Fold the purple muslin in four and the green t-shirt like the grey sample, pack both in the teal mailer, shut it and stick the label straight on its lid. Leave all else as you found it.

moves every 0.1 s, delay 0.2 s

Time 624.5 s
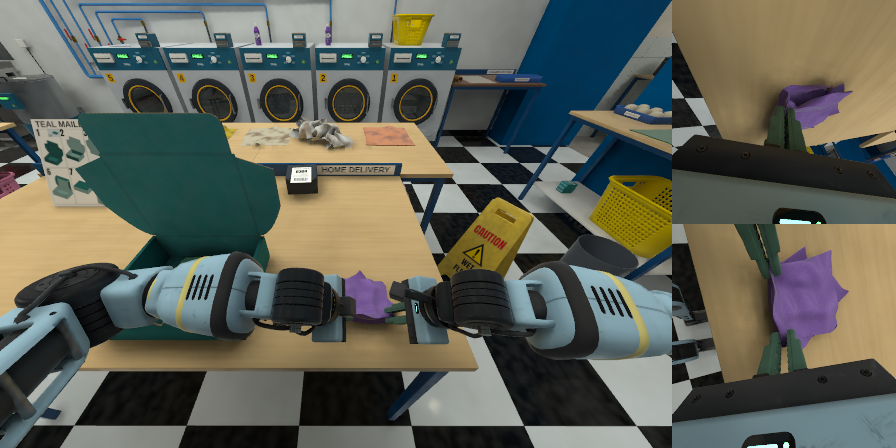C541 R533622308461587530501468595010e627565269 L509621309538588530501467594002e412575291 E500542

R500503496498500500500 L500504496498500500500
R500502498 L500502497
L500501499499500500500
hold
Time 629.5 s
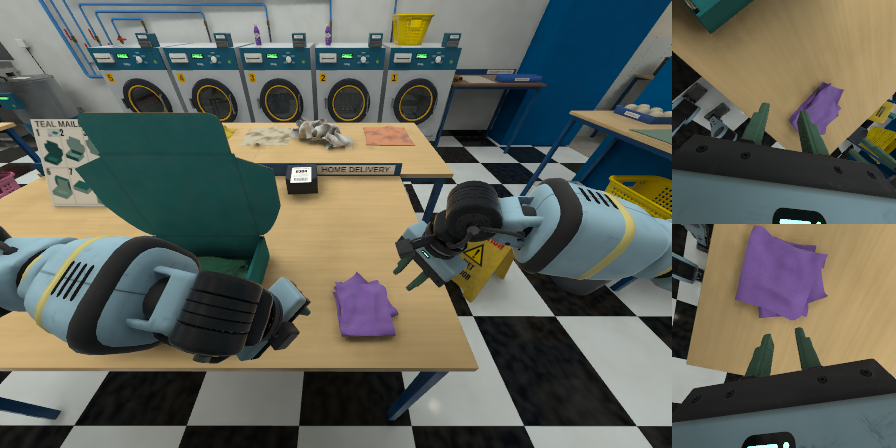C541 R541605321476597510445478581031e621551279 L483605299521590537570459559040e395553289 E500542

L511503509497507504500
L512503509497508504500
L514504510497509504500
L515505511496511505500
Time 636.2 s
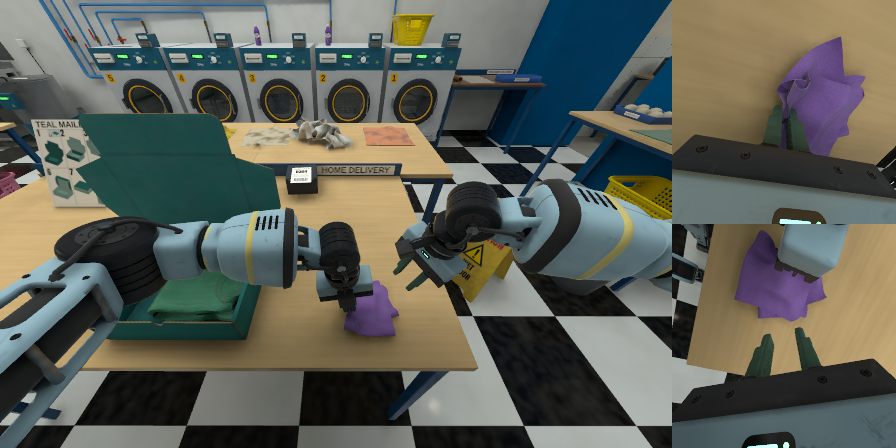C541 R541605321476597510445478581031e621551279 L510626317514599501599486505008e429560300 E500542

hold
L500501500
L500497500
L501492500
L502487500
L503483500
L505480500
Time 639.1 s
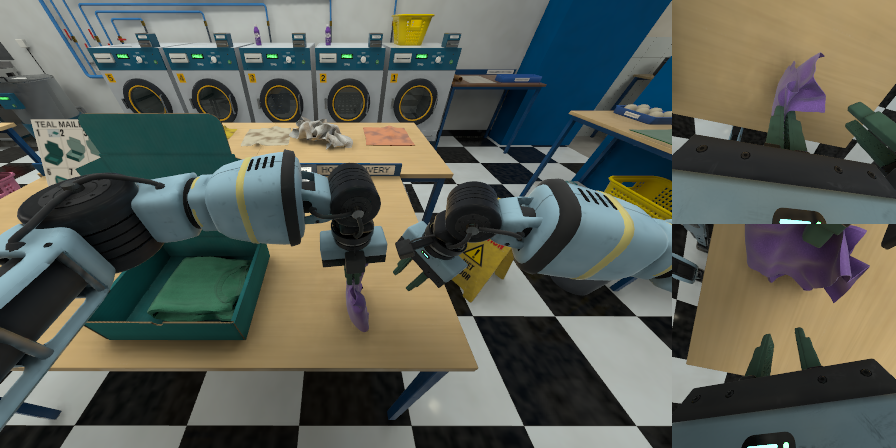C541 R541605321476597510445478581031e621551279 L511599318506600500600494506003e432545301 E500542

L480482504
L476483504500502501500
L472483505
L471484505500501501500
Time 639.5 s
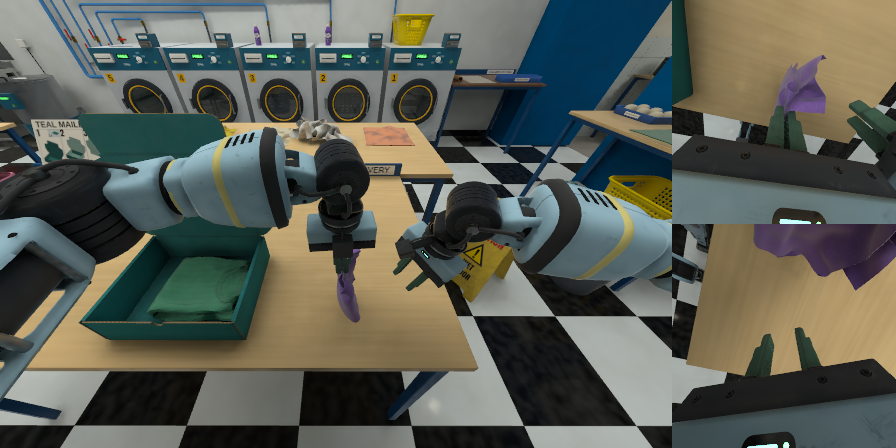C541 R541605321476597510445478581031e621551279 L504591319504600500600496504003e429540301 E500542

L471486505500501502500
L472487505
L474489505499501501500
L476490504499502501500e481492493
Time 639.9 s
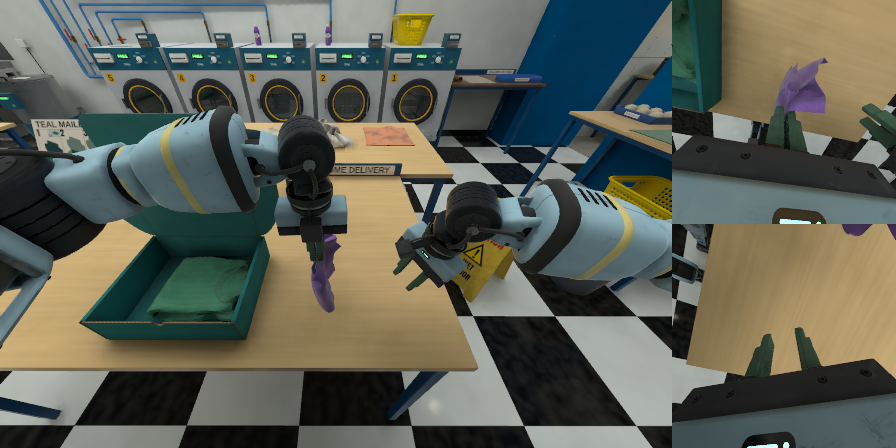C541 R541605321476597510445478581031e621551279 L491584321502600500600498502003e419537299 E500542

L479491504
L480491503
L482493503500500501500
L484494503
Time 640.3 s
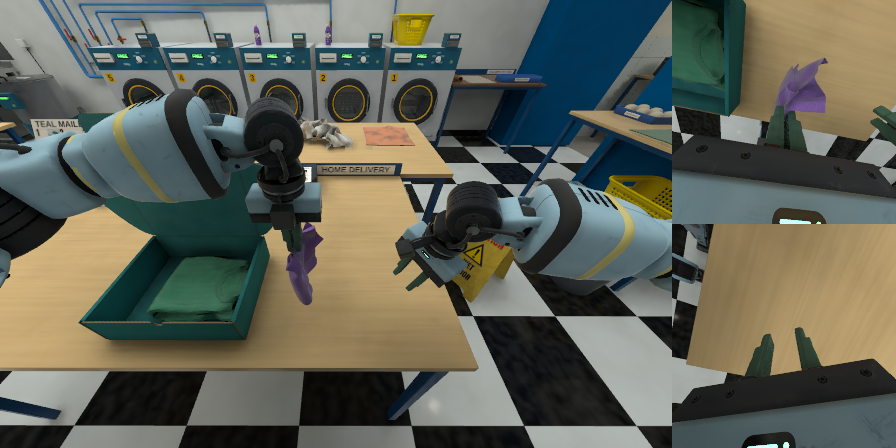C541 R541605321476597510445478581031e621551279 L481580323501600500600499500003e411534296 E500542

L491497502
hold
hold
hold
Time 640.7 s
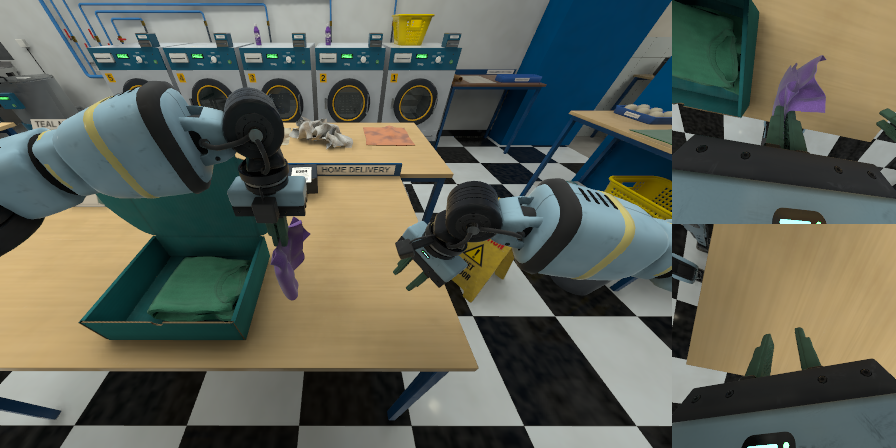C541 R541605321476597510445478581031e621551279 L476578324500600500600500500003e406533294 E500542

hold
hold
hold
hold
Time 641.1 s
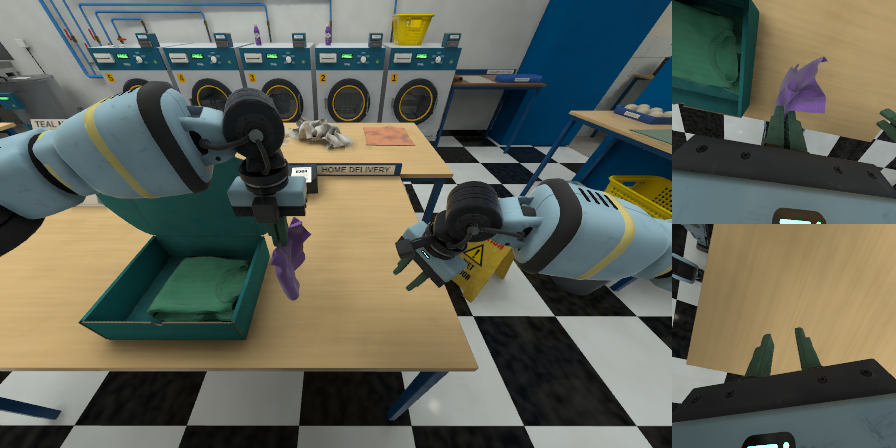C541 R541605321476597510445478581031e621551279 L476578324500600500600500500003e406533294 E500542

hold
R506498499 L506500499
R511496498500501500500 L512500498
R514496498499502501500 L516500498
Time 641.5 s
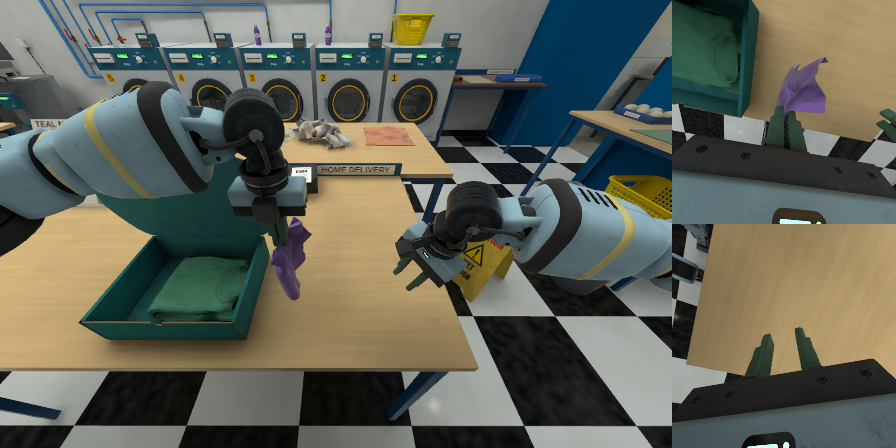C541 R541605321476597510445478581031e621551279 L476578324500600500600500500003e406533294 E500542

R514496497499502501500 L516500498
R515496497499502501500 L515500498
R515495497499502501500e510495489 L516500498
R516496497499503501500e511494488 L517501498
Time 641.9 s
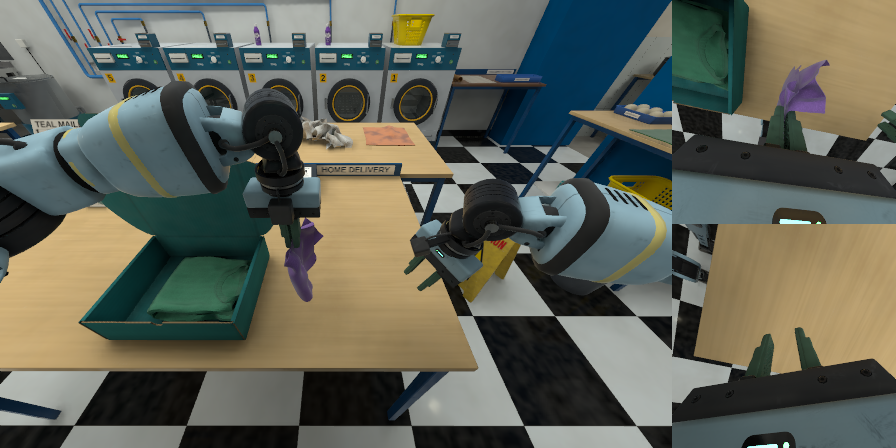C541 R547603320475596510448478582031e625550275 L483578323500600500600500500003e411533296 E500542

R517495497 L518501498
R518495497499502501500 L519501497
R519494497499503501500 L520501497
R520495496499503501500 L521502498
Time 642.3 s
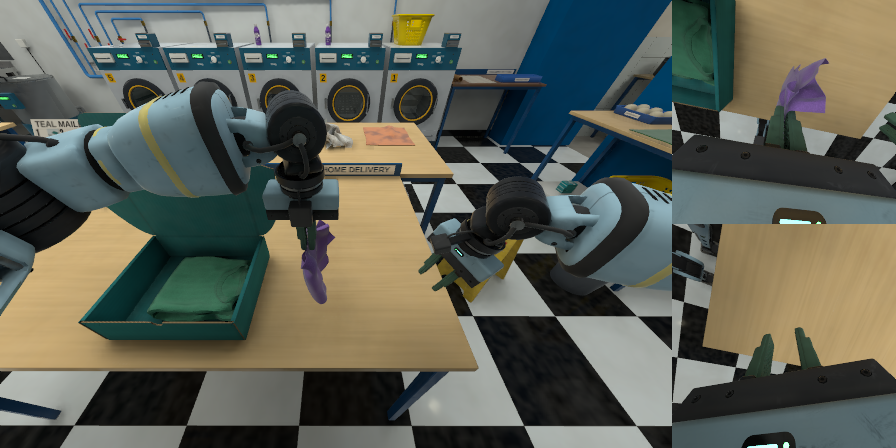C541 R554601318474596510451478584031e630548269 L490578322500600499600500500003e417533298 E500542

R520494496499503501503 L522502498501499500500
R520494496499503501500 L523502497
R521494496499504502500 L524503497
R521494496499504502500 L525504497
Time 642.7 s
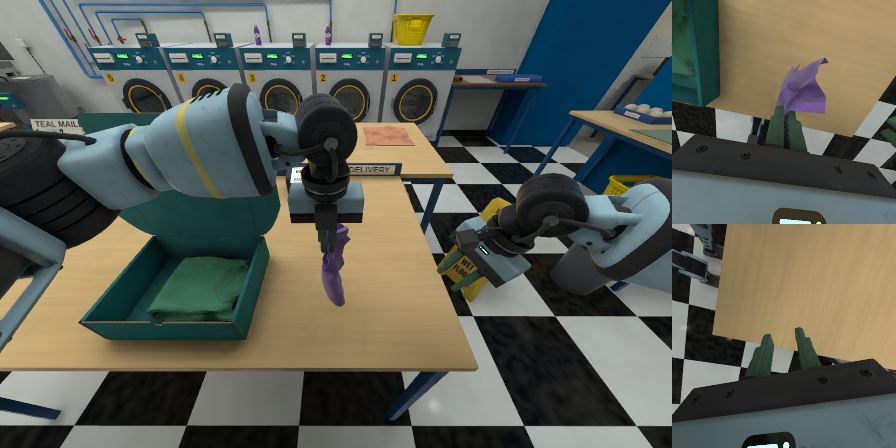C541 R564598316473596510456479587034e636547260 L501579321500600500600500501003e427533300 E500542

R520495496499504501500 L525504497
R518496496499504501500 L527504497
R515496497499504502500 L528504497500499500500
R511497498498504502503 L529505497
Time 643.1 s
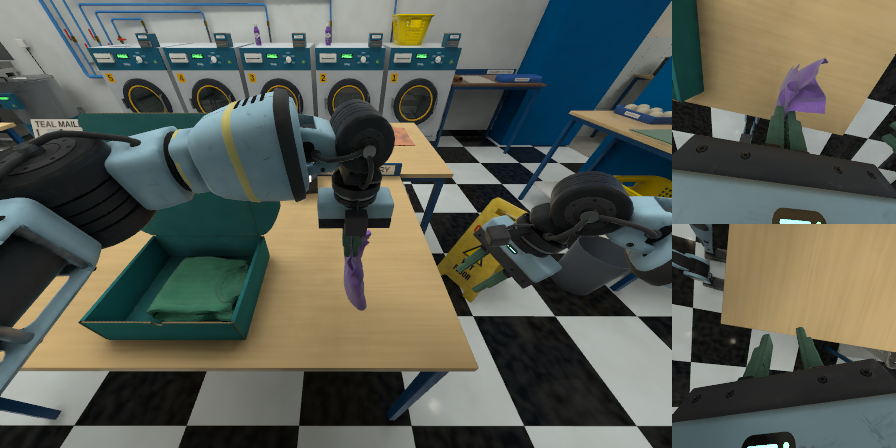C541 R572596314471595510462479590034e640547253 L512580320500600500600500501003e438533301 E500542

R508497498498504502500 L530506497e529499498
R505499498499503501500 L532507498500500498500
L535508498500500496500
R500500498499501499500 L537512497500499496500
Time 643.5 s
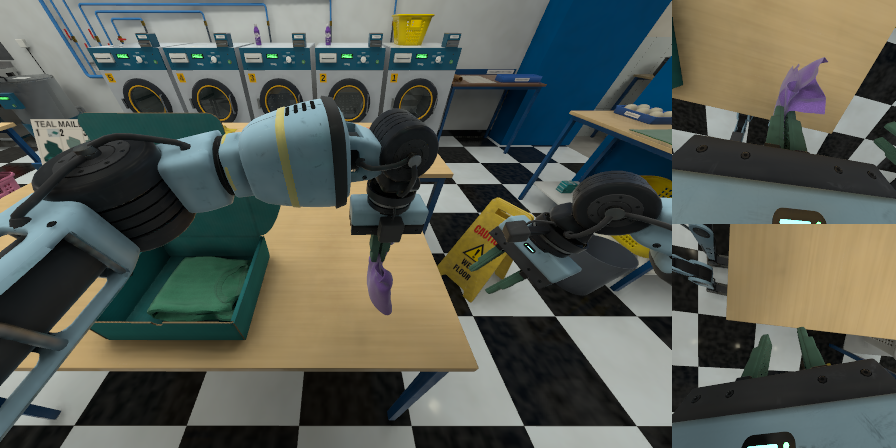C541 R576595313469595510467480592037e642546249 L525583318501600500600499502003e450534300 E500542

L537514497501499495500
R500500499 L531515498501499495500
R500501499500500499500 L522516499500499495500
R500501498 L510516500500499495500
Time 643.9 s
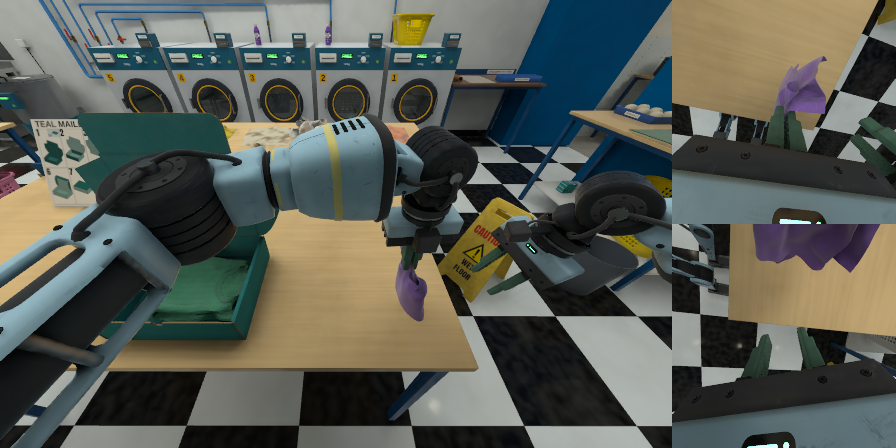C541 R576595313470595509468481593037e642546249 L539588317506600500600494503003e460537298 E500542

L500514500500500495500
L497509500
hold
hold
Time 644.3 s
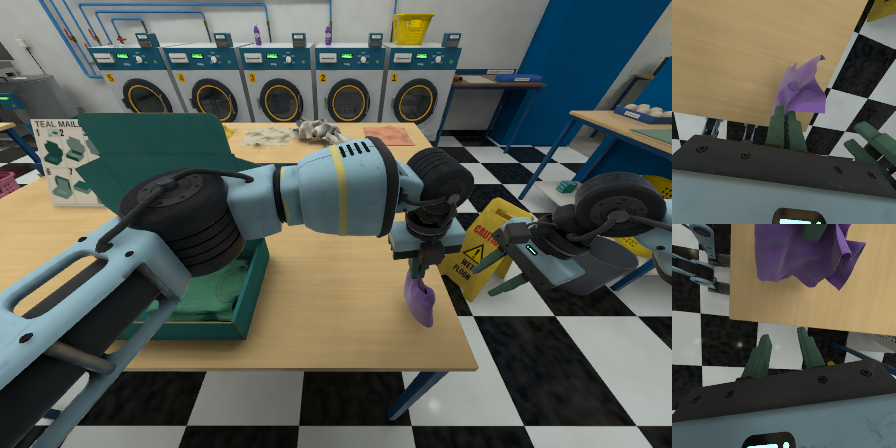C541 R576595312471595509468481593037e642546249 L542594317513599500599487504003e461541298 E500542

hold
hold
hold
hold
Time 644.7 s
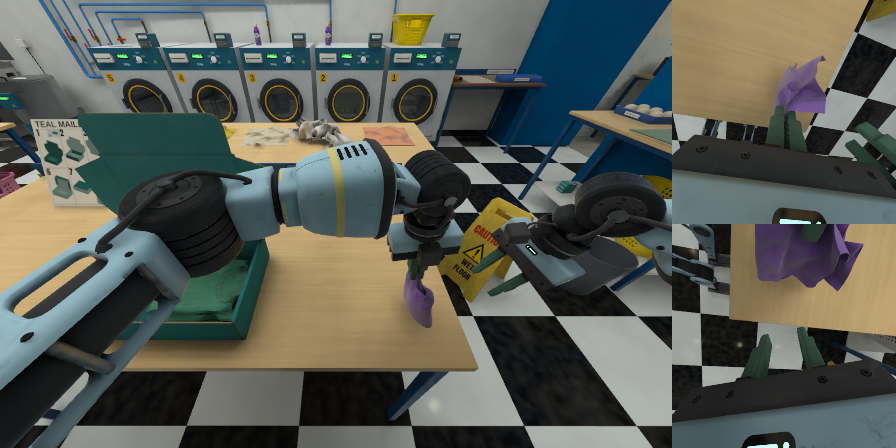C541 R576595312471595509468481593037e642546249 L542594317513599500599487504003e461542298 E500542

hold
hold
R500500499 L494507500500499498500
R500501499499500499500 L487514500500499496500
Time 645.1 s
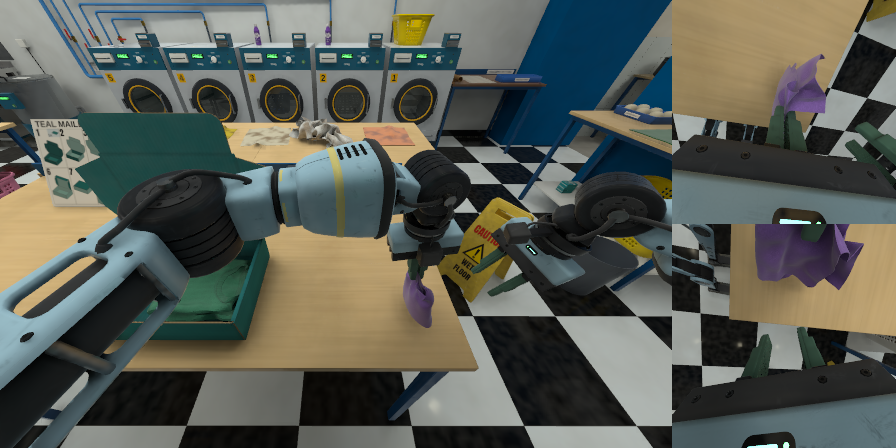C541 R576595312471595509468481593037e642546249 L542594317513599500599487504003e461542298 E500542

L484516500500499496500
R499501499500500499500 L484516500500499496500
R500502498500500499500 L484516499500500496500
L484516499499500497500
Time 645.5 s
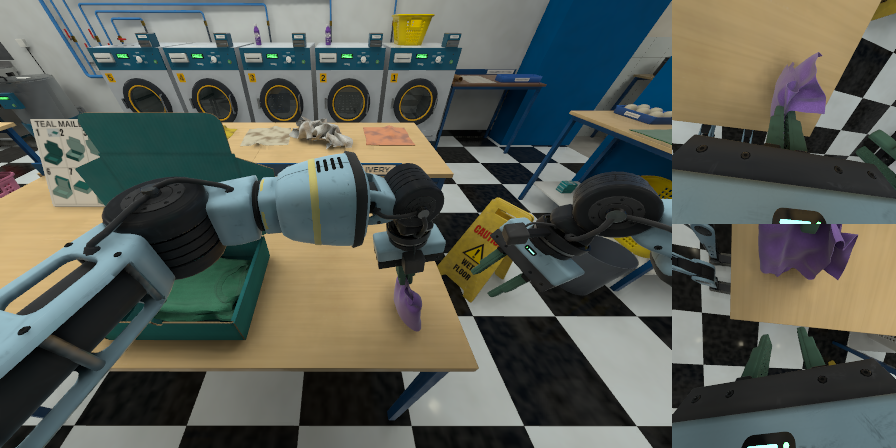C541 R576595312472596509468482593037e642546249 L536601317519598500598481506003e451546300 E500542

R500502500 L484516500499500497500
R500502500499500499500 L483517500500500497500
R500502499 L482516500500500498500
R500502499 L483515501500500498500
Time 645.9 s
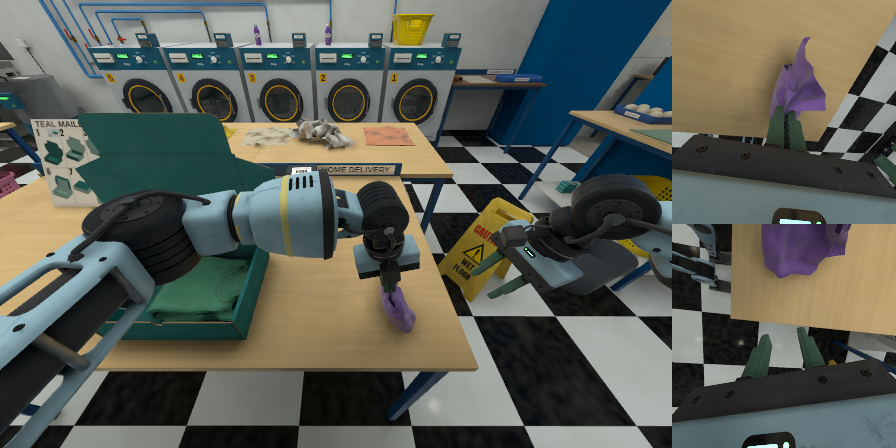C541 R576596311473596508468483593037e641546249 L530607317523597500597477506003e444550301 E500542

R500503499 L484514500500500498500
R500503500500500499500 L485513500500500498500
R500503500 L487510500500500498500
R500503499 L488510500
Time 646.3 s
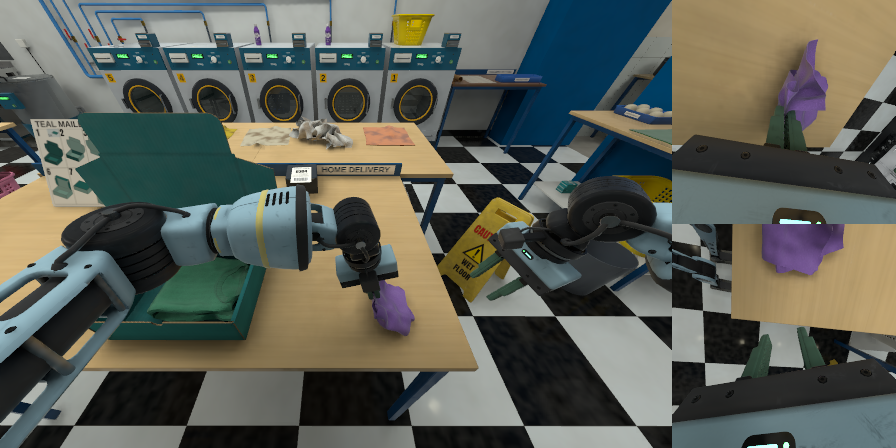C541 R576597311473596508467483593037e641547250 L523613317526596500596474506003e435555301 E500542

R500503499 L489509500500500499500
R500503500 L489508500
R500503500499500499500 L490507500
R500503500 L491507500500500499500
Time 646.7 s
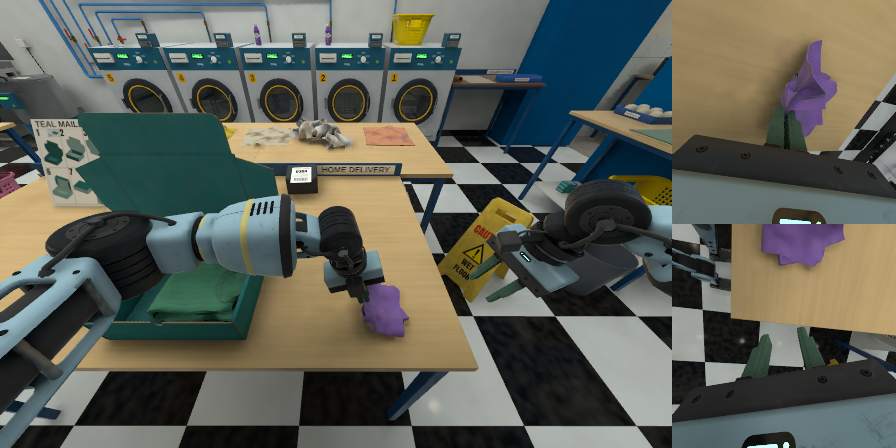C541 R576599311474596508467484593037e641547250 L517617317528596500596472506003e428557300 E500542

R500503500 L491507500
R500503500 L492506500
R500503499 L493504500
R500503500 L494504500500500499500
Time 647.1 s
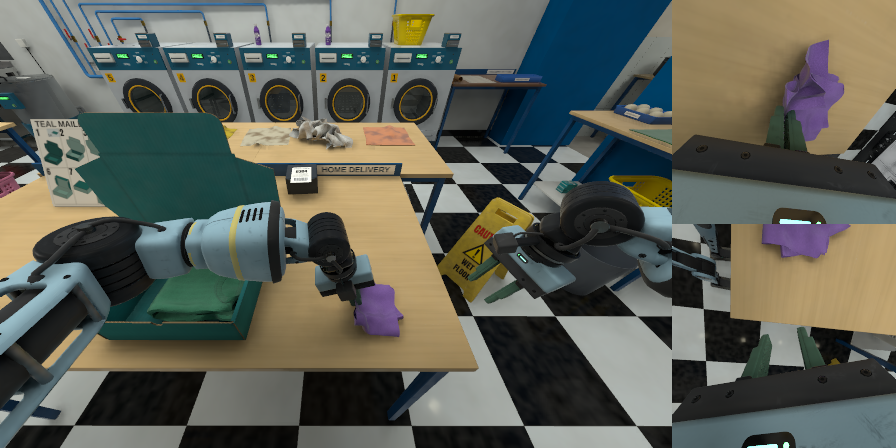C541 R576600311475597507467485593037e641547251 L513621317529596500596471506003e423560299 E500542

R500503500 L494504500
R500503500 L494504500
R500502500500500499500 L495504500
R500502500 L495504500
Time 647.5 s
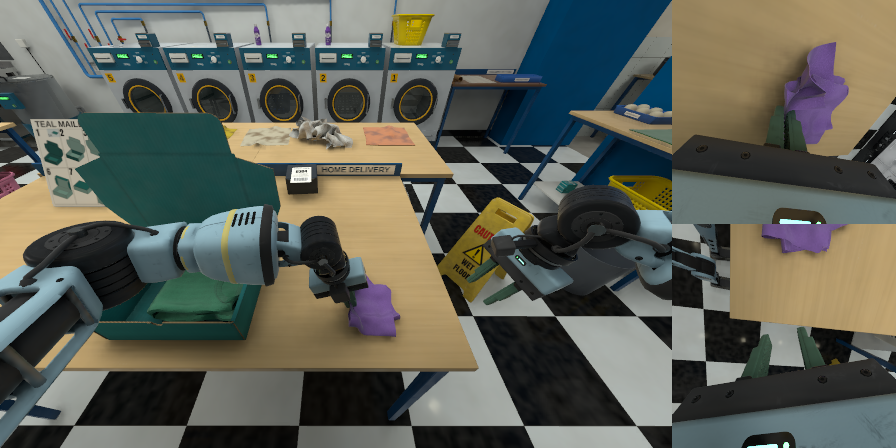C541 R576601311475597507467485593037e641548250 L511622317530595500595470506003e421560298 E500542

R500502500 L495503500
R500503500 L496502500500500499500
L498501500
hold
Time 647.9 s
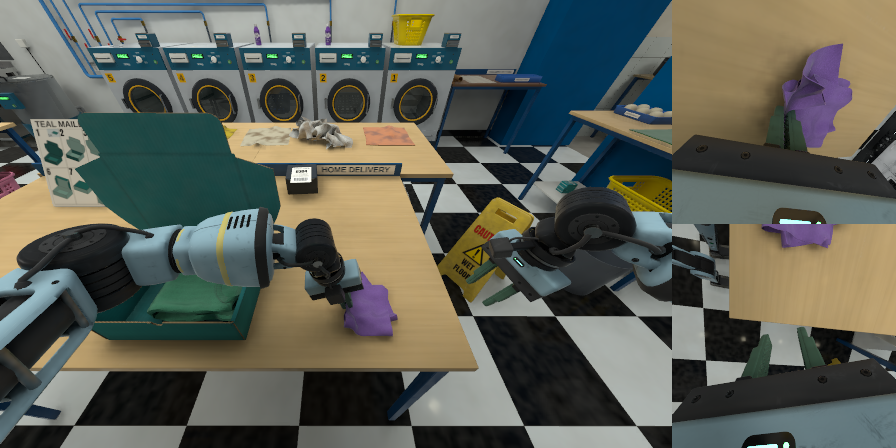C541 R576602311476597507467485593037e641548251 L509624317530595500595470506003e419561298 E500542

L500500500
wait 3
L500501500500500500513
L499502500
L494502500
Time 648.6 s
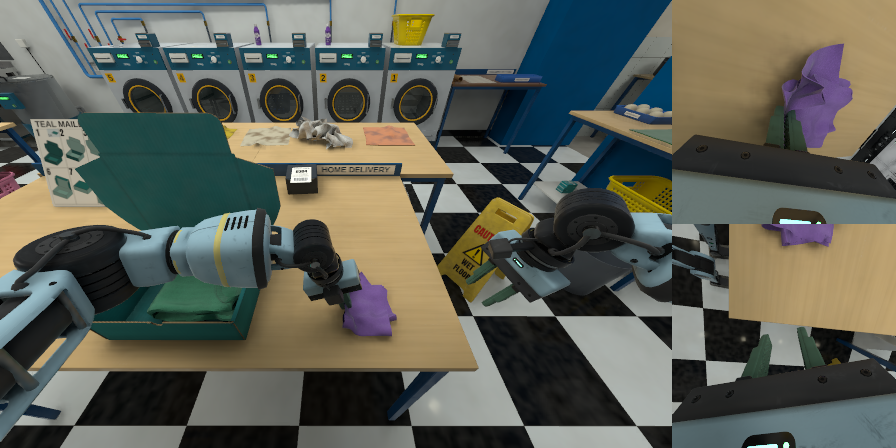C541 R576602311476597507467485593037e641548251 L508624317531595500595469506006e418562297 E500542

L489501499
L486501499
L485501499
L485501499
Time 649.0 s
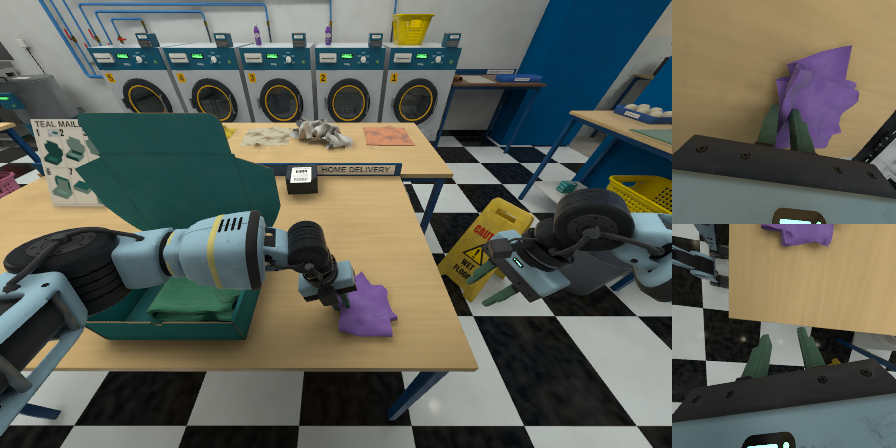C541 R576602311476597507467485593037e641548251 L505625317531595500595469506017e416562297 E500542

L485500499
L486499499
L486496499e488493496
L488490499
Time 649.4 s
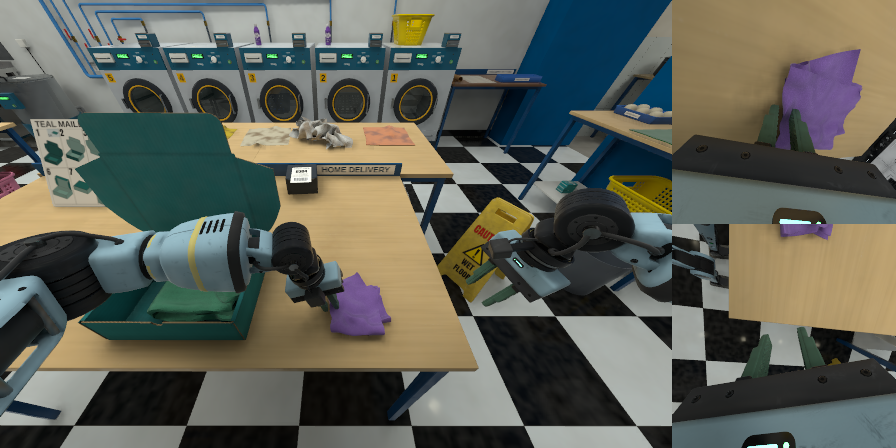C541 R576602311476597507467485593037e641548251 L499625317531595500595469506017e410562295 E500542

L490484498
L492476496
L495471494
L497480496
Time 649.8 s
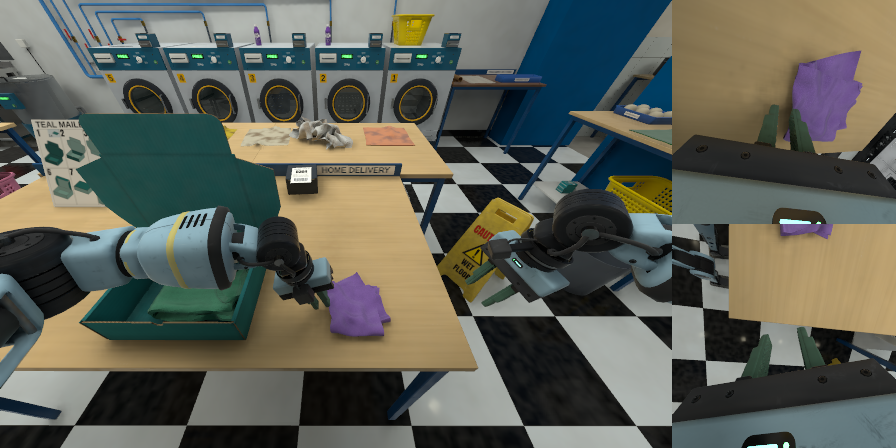C541 R576603311476597507467485593037e641548251 L494620316531595500595469506017e405559293 E500542

L499494498
hold
hold
R496500501499501500500 L501499499499498500500
R493500502499502500497 L501498498498495499500
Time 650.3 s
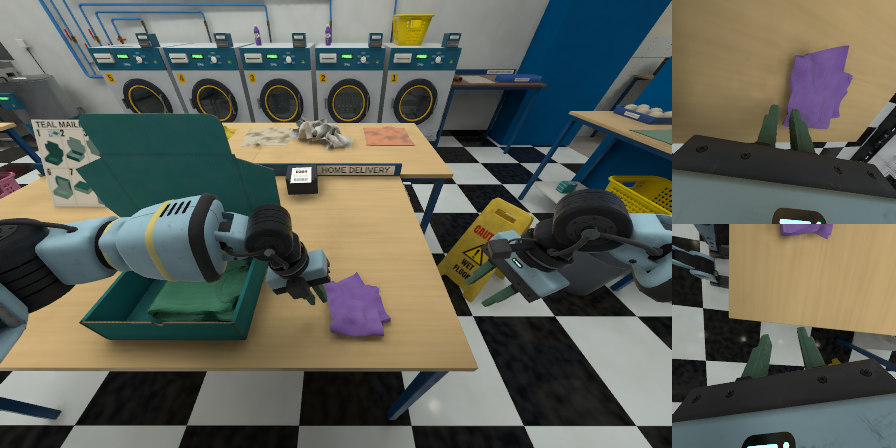C541 R576603311476597507467485593037e641548251 L493613315531595500595469506017e402555293 E500542

R491500502 L501498497498494499500
R490500502499502499500 L501498497498493499503
R490500502499502499500e495498510 L502498496497493499500
R489501503499502499500e494496512 L502498496497492499500
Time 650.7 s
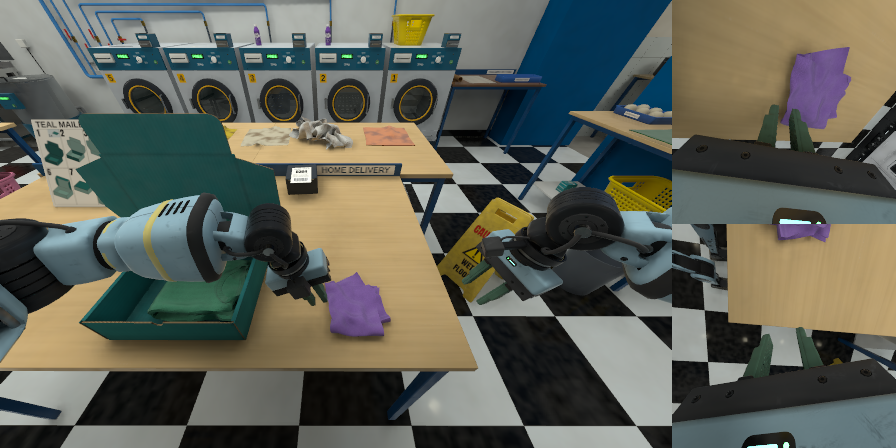C541 R573603312476597506469486594034e640549253 L493612314532595500594469512017e402555293 E500542

R488501504499503500500e494499511 L501498496497491499500
R487501503499503500500 L501498496497490498500
R486501504499503499500 L502498496497489498500
R484503504498503499497 L502500495496488498503
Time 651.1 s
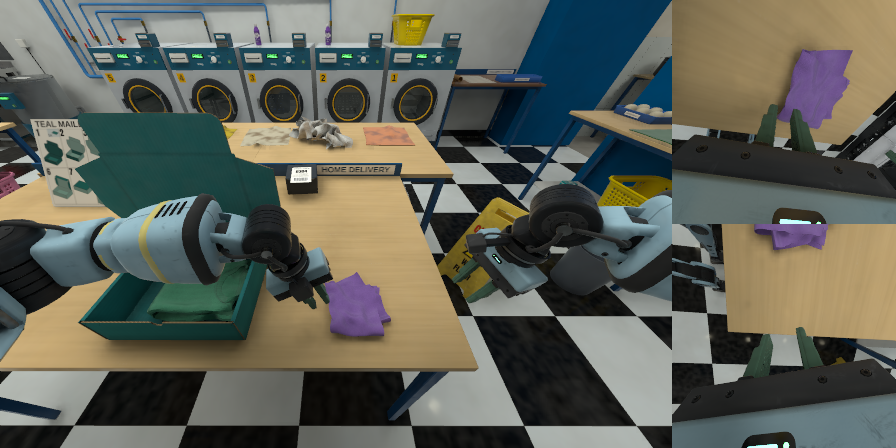C541 R568603313477597506473488595034e637548259 L494611312533594500591468527020e401555292 E500542

R484502504498503499500 L503498495496487498500
R484502504498504499500 L503498495495486498500
R482503504498504499500 L504499494495485497500
R482504504498504499497 L504500494495485497500
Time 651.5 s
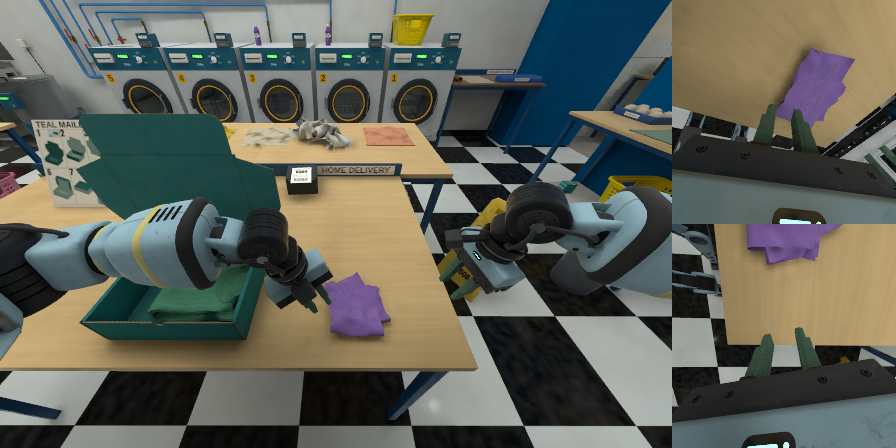C541 R562604315479598504476491597031e633549264 L494611310536593501584467542023e400556292 E500542

R481504504498504499500 L504500495495484497500e498500499
R482504504498505499500 L504499495495484498504
R482505504498505499500 L504499495494483498500
R483505504497505499500e486499515 L504500495494484497500
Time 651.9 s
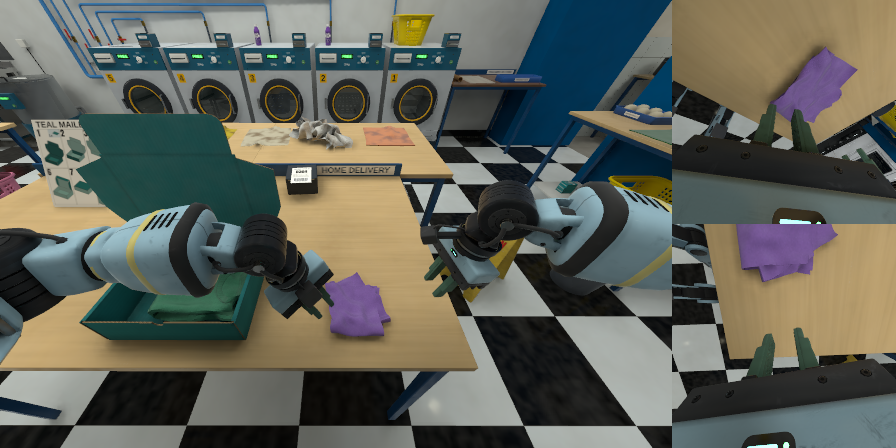C541 R554605317481598502482494598028e628550272 L496611308539592502571468563023e400557291 E500542

R484505503498504499500 L504501496494485497500
R484504503499504499497 L504503496493486498500
R485505503499504499497 L505503496494486498500
R486507502499503499500 L505505496494487498503
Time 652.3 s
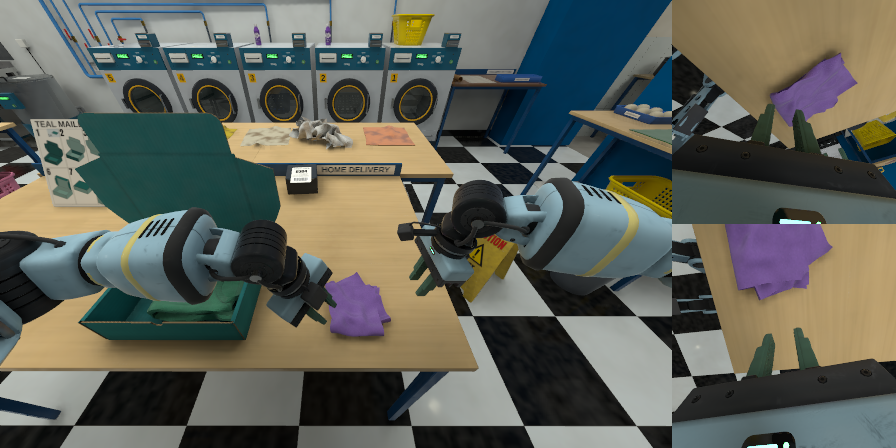C541 R547607318482598500489498599028e621550278 L498610306542591504552473581027e399558291 E500542

R487507502499502499500 L505505496494488497500
R488507502500502500500 L504505497495488498500
R490507502500503500500 L504505498496489498500
R491507502 L505506497495490498500
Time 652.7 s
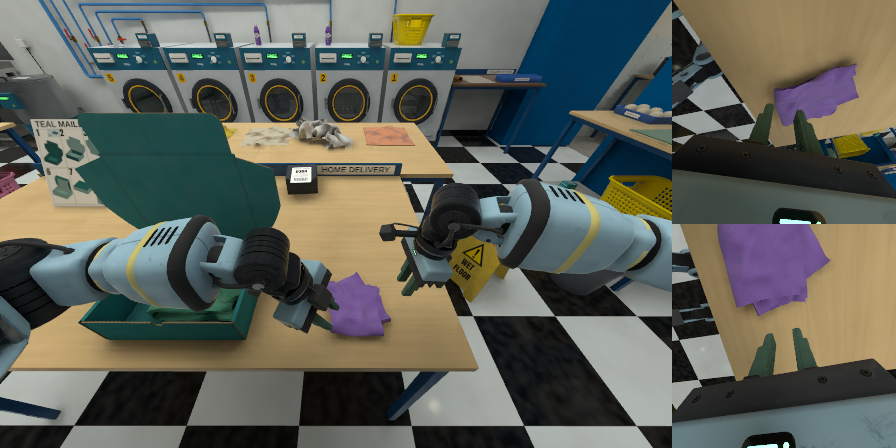C541 R541610319484599500494500600025e616551283 L500612304544590503534480592030e400562290 E500542

R491506502500502499500 L504506498495491498500
R493506502500502499500 L503505499496491499500
R494506501 L503505498497492499500
R494505501500501500500 L503505498497493499503e501502500
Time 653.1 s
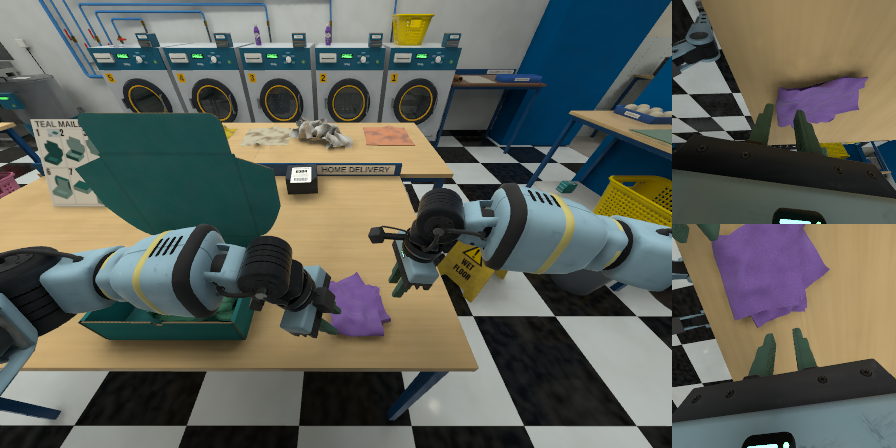C541 R536613320485599500498500600025e612553286 L502615303546589504517486598030e401565290 E500542

R495505501 L503505499497494499500
R496505500500502499500 L503504500498494499500
R496505500 L502504499498495499500
R496504500 L502503499498495499500
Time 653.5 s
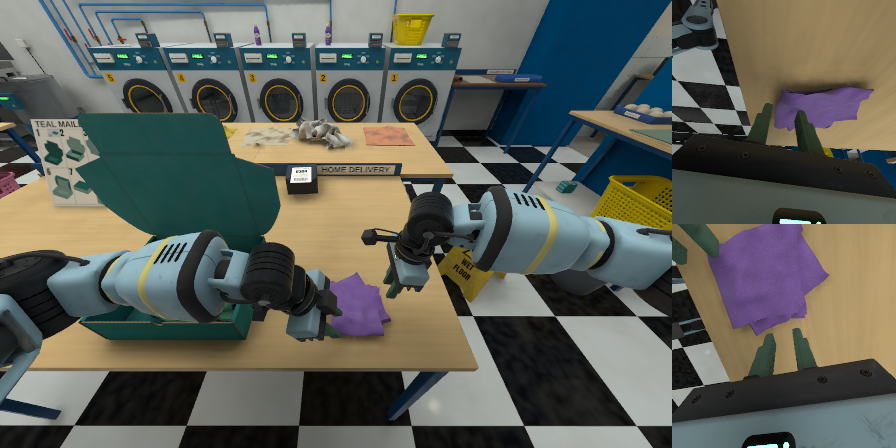C541 R534615321485599500499500600025e610554287 L503617302547588505508490599033e401566290 E500542

hold
hold
hold
R500501497500498499500 L500502500500500499500
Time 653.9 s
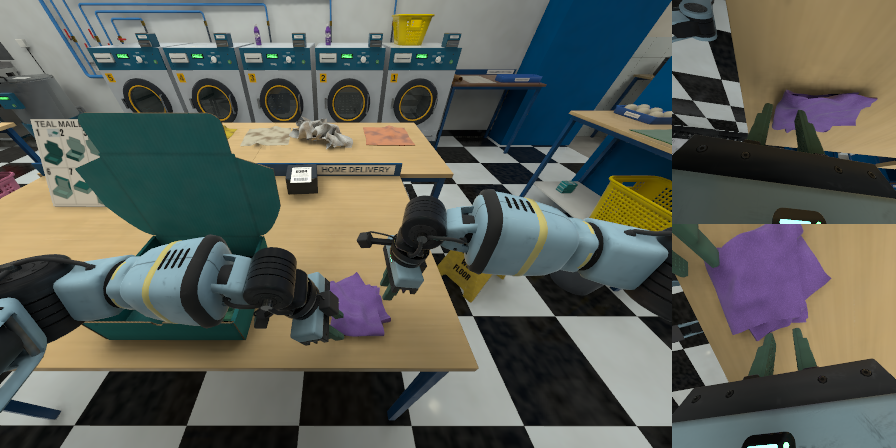C541 R533617321486599500501500600025e609555287 L504618302547588506501493600033e402568289 E500542

R500503494500495497500 L499505500500500498500
R499504490500492495500 L498508500500500497500
R498505487501490495500 L497509500500500497500
R499506486501489494500 L498509500500501497500
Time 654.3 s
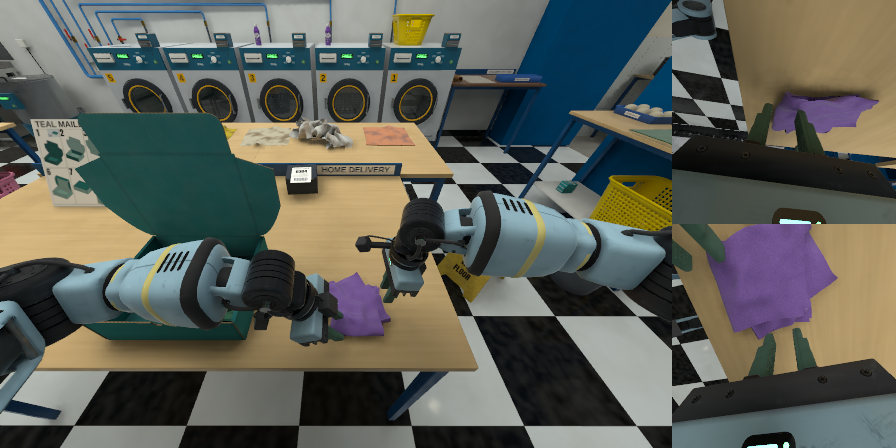C541 R533618319489599500496500600025e608555288 L504619302549587506501493600033e401569289 E500542

R500506487500489494500 L498509500500501497500
R499505490500491495500 L498508500500500497500
R499504492501493496500 L498506500
R499502495 L499503500500500499500
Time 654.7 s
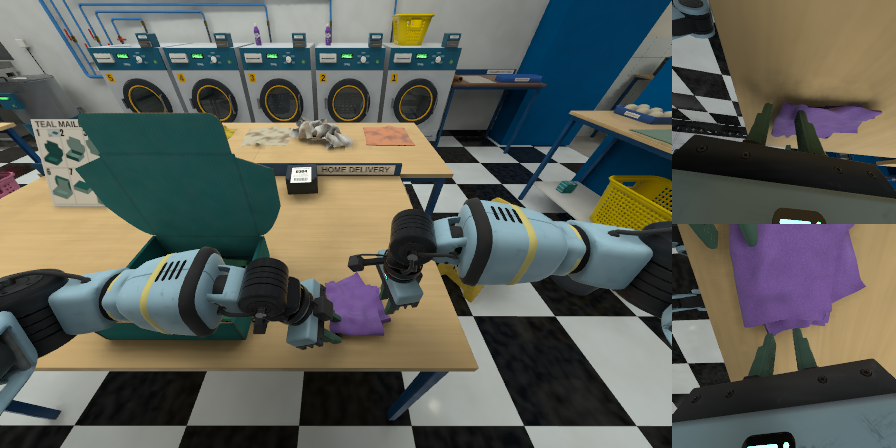C541 R532620314497600499480500598025e605554289 L503623302553585505501493600033e398572286 E500542

R500500498 L500501500
hold
hold
hold
hold
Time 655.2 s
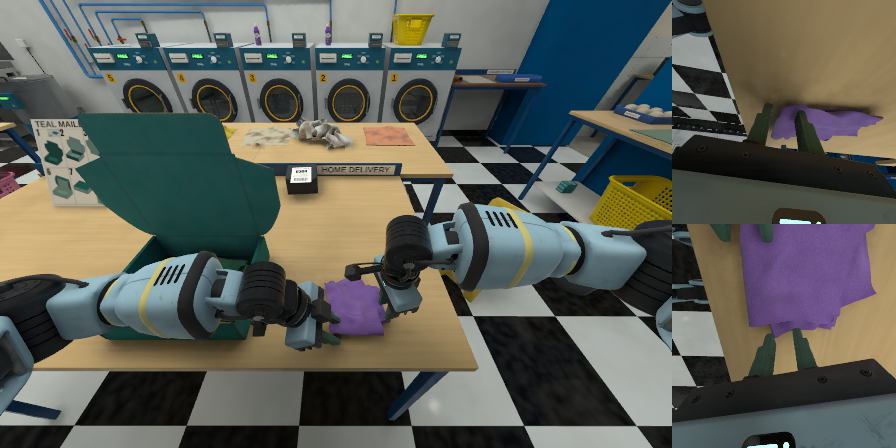C541 R532621312500600500476500597025e604554290 L502624302554584505501493600033e397573285 E500542

L500501500
hold
L500502500
hold
L500502500
hold
